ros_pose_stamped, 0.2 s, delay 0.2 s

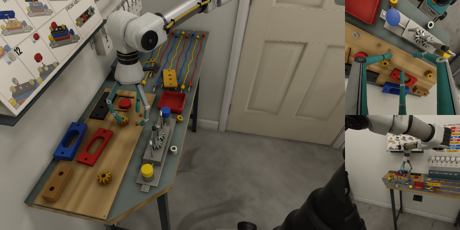R 572 -204 87, 3 14 -99, 2 99 14, 68, tips 0 -40 199, 35 20 199, -35 20 200. Base. Camera 314 303 663, 17 -67 -72, -98 -21 -3
pose: {position: {x: 0.5718, y: -0.2039, z: 0.0868}, orientation: {x: 0.011, y: 0.997, z: 0.070, w: 0.015}}
gripper: {position: 0.0677}
thumb: {thumb_x: 0.0000, thumb_y: -0.0405, thumb_z: 0.1991}
index: {index_x: 0.0351, index_y: 0.0197, index_z: 0.1993}
middle: {middle_x: -0.0348, middle_y: 0.0200, middle_z: 0.1996}
base: {forward: 0.0000, left: 0.0000, turn_left: 0.000}

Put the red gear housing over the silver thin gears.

pose: {position: {x: 0.6087, y: -0.1641, z: 0.0732}, orientation: {x: -0.331, y: 0.942, z: 0.027, w: 0.037}}
thumb: {thumb_x: 0.0000, thumb_y: -0.0409, thumb_z: 0.1993}
index: {index_x: 0.0355, index_y: 0.0199, index_z: 0.1994}
middle: {middle_x: -0.0340, middle_y: 0.0202, middle_z: 0.1989}
base: {forward: 0.0000, left: 0.0001, turn_left: 0.000}
